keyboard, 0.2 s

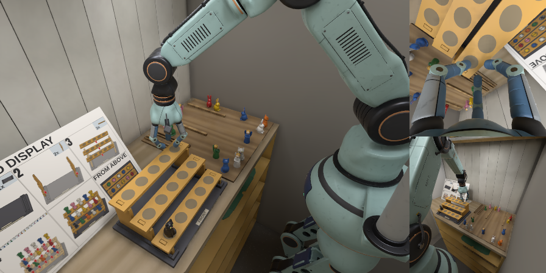R -116 478 576, -2 100 2, -94 -3 33, 30, tips 0 -23 146, 20 11 146, -20 12 146. Base. Camera 643, 0 62 78, 100 0 0

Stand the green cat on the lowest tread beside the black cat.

> a6 f2 w46 q1 l1
